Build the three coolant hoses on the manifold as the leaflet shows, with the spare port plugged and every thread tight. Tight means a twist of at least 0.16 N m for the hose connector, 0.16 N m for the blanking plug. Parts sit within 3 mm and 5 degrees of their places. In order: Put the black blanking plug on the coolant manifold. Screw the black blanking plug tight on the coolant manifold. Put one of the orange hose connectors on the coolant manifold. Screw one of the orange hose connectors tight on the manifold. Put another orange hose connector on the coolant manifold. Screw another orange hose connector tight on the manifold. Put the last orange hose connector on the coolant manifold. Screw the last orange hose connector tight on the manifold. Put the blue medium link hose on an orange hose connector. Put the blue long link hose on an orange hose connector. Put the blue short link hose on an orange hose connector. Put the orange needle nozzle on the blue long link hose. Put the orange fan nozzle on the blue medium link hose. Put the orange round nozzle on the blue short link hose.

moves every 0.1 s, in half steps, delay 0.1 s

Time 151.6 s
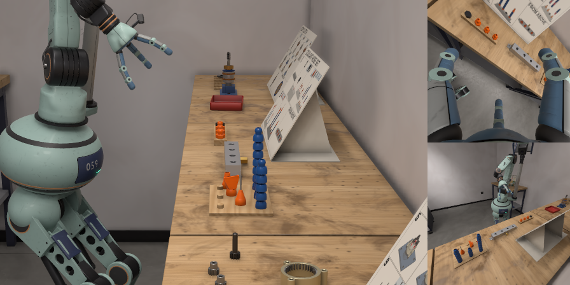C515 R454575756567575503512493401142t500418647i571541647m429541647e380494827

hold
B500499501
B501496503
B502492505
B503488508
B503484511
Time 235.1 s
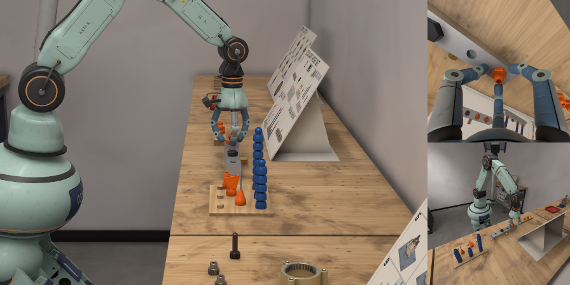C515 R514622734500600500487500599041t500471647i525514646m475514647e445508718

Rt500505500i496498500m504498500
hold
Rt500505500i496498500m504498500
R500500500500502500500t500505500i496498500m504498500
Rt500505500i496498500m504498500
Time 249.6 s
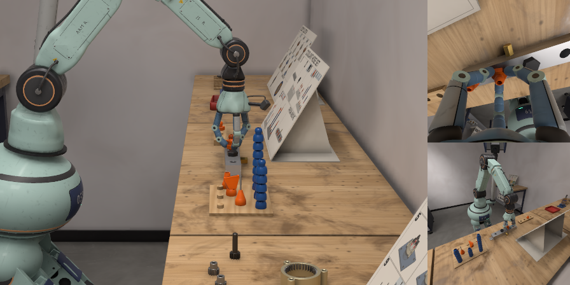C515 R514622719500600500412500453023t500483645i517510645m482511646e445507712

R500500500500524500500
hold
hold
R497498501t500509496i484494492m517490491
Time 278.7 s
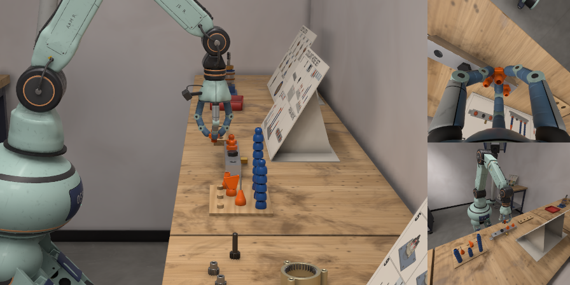C515 R503614713500600501476499597024t500481646i517510646m482511646e434499709

R539496401500410500500
R545496413499418497500
R540496435499436497500
R527498458498458499500
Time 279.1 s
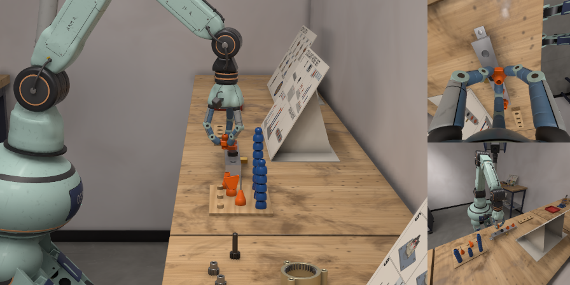C515 R511613692500600501422499563024t500481646i517510646m482511646e440503703

R515500478498478499500
R505500494
Rt500515493i479490489m521487488
hold
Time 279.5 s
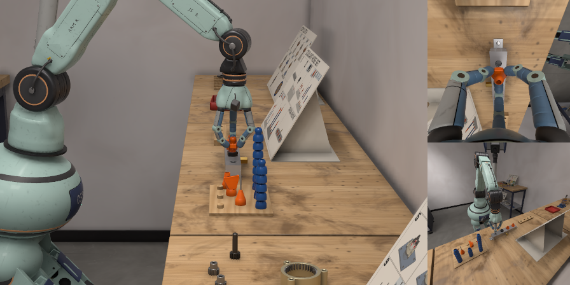C515 R514612688500600500414500551024t500481646i517510646m482511646e441504702

R500502500
R500510500
R501520498500502500500
R501524498
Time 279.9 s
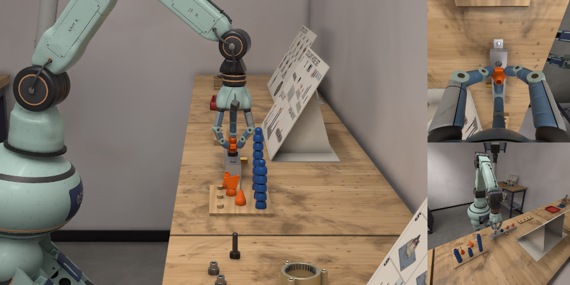C515 R514614688500600500414500551024t500481646i517510646m482510646e442505702

R501526498500502500500
R500522500500502500500
R502518501
R502514501
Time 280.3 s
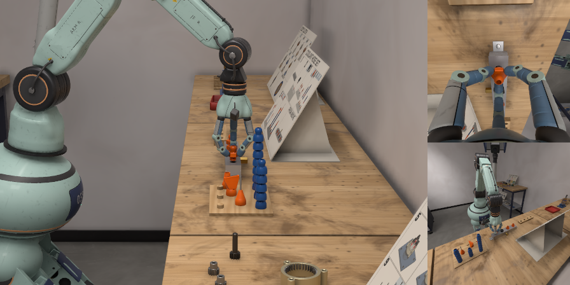C515 R514619688500600500415500552024t500481646i517510646m482510646e445507701

R500512500500504500500
R498508499500522500500
R500502500500546500500
R500502500500576500500
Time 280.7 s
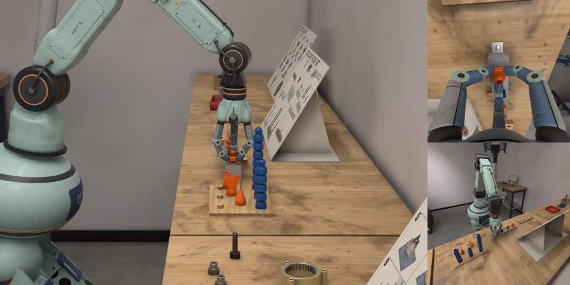C515 R514621688500600500422500562024t500481646i517510646m482511646e445507701

R500502500498600499500
R500502500497610501500
R500502500499610502500
R500502500500612500500
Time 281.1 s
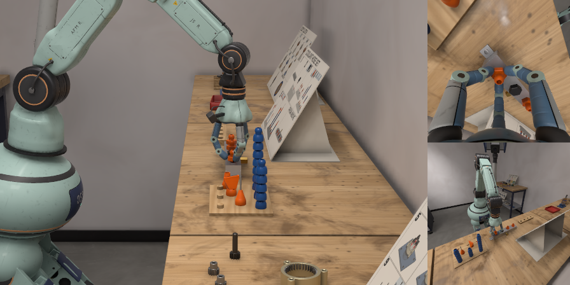C515 R514621688500600500485500599024t500481646i517510646m482511646e445507701

R500502500500612500500
R500502500499610502500
R500502500499612502500i478492488
R500502500500612500500
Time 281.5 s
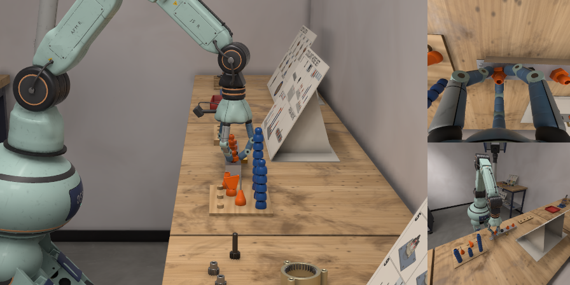C515 R514621688500600500564500577024t500481646i518509646m483511646e445507701

R500502500500612500500
R500502500499612502500
R502502501499610502500i477492488m519485488
R502502501500612500500
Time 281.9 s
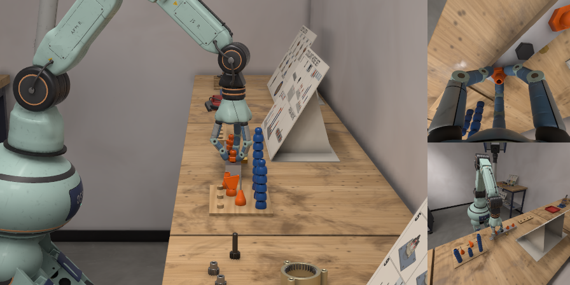C515 R514621688500600500600500502023t500481646i518509646m483511646e445507701

R500502500498612499500
R500502500497612501500
R502502501499612502500
R502502501500612500500
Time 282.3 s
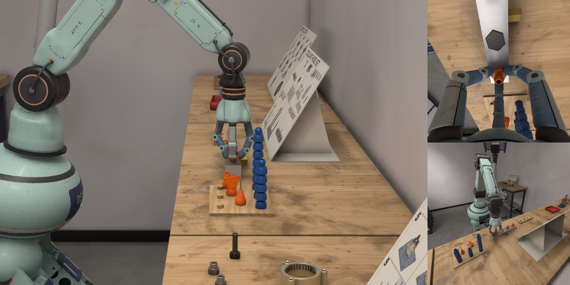C515 R514621689500600499567499426023t500481646i518509646m483511646e445507701

R502502501500610500500i477493488
R502502501500612500500
R501502498498610499500
R501500498497610501500
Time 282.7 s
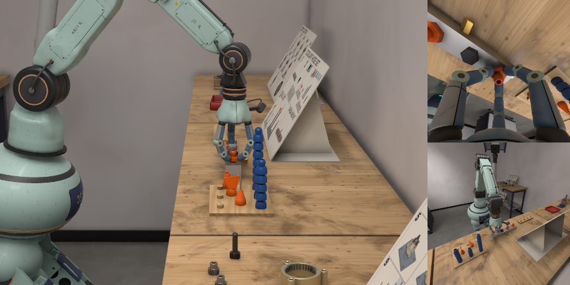C515 R514621688500600500489500401023t500481646i517510646m483510646e445507701

R503500499499612502500
R501502498500612500500
R501502498498612499500
R500502500498610499500
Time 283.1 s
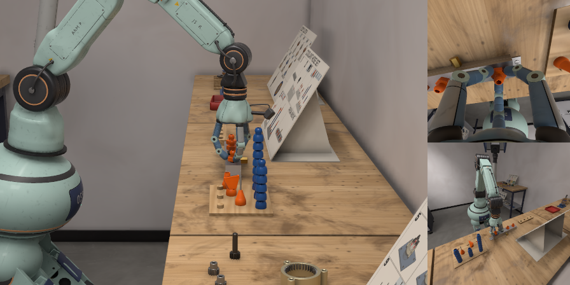C515 R514621688500600500418500443023t500481646i517510646m482510646e445508701

R500502500500602500500
R501500498500564500500
hold
hold
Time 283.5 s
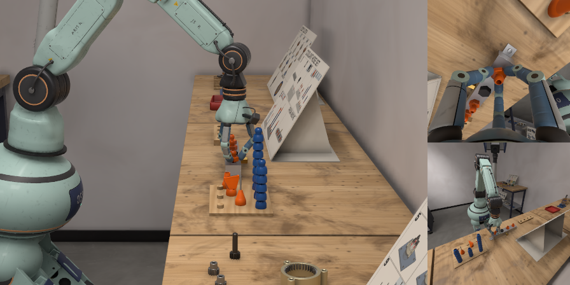C515 R514621688500600500400500498023t500481646i517510646m482510646e445507701

hold
R500500500t500507497i488496495m511492494
R499498502t500501500i500499500m501500500
Rt500498500i502501500m498501500
R500500500500496500500t500496500i503502500m497502500
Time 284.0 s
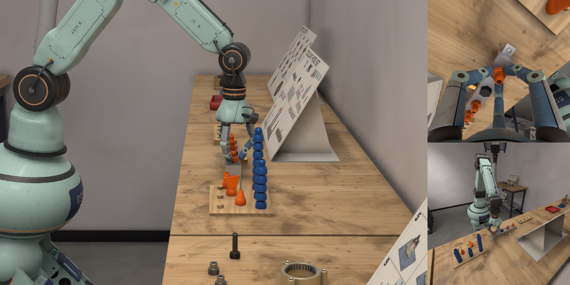C515 R514621688500600500400500499027t500479646i519510647m481512647e445507701

R500500500500478500500t500493500i505504500m494503500
R500500500500454500500t500493500i505504500
R500500500500424500500
R500500500500400500500i502501500m499500500
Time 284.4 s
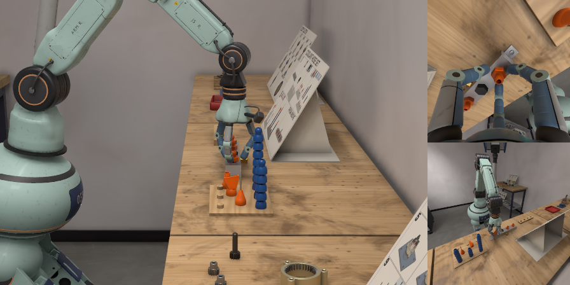C515 R514621688500600500407500464040t500472646i524514646m476514647e445507701

R500500500502390501500
R500500500503388499500
R500500500501390498500
R500500500501388498500
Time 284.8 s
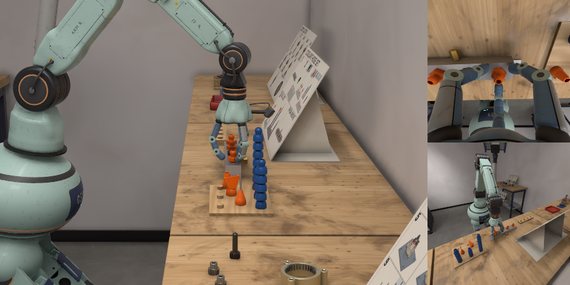C515 R514621688500600500464500407041t500471646i525514646m475514647e445507701

R500500500502386501500
R500500500502388501500
R500500500501388498500
R500500500501386498500
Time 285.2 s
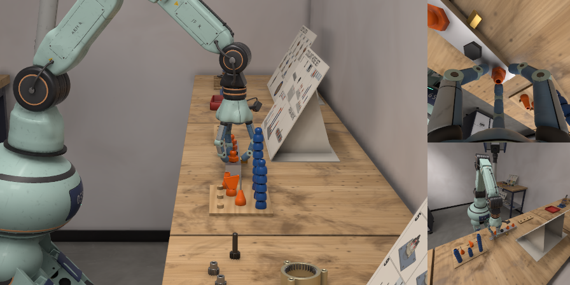C515 R514621688500600500548500412041t500471646i525514646m475514647e445507701

R500500500500388500500
R500500500500388500500
R500500500502388501500
R500500500502388501500
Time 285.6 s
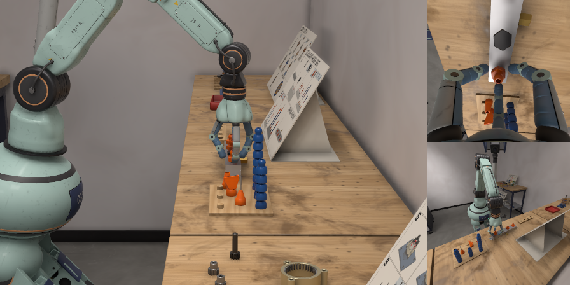C515 R514621688500600500598500480041t500471646i525514646m475514647e445507701

R500500500501390498500
R500500500501388498500
R500500500500386500500
R500500500500388500500
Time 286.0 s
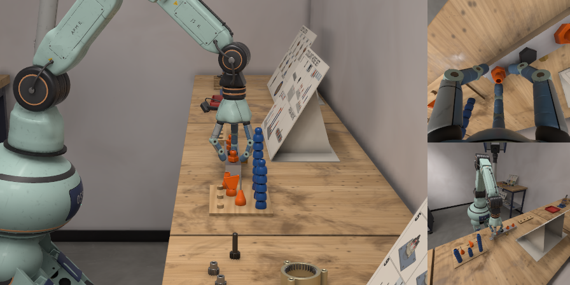C515 R514621688500600500580500560041t500471646i525514646m475514647e445507701

R500500500502386501500
R500500500502388501500
R500500500501388498500
R500500500501388498500
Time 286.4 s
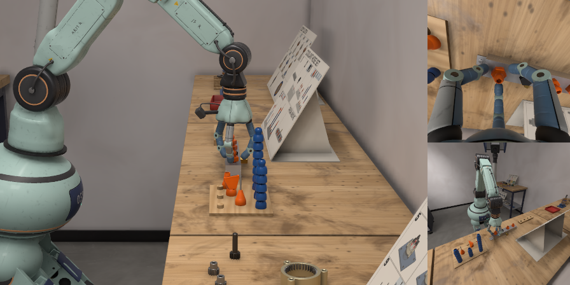C515 R514621688500600500506500600041t500471646i525514646m475514647e445507701

R500500500500388500500
R500500500500396500500
R500500500500434500500
hold
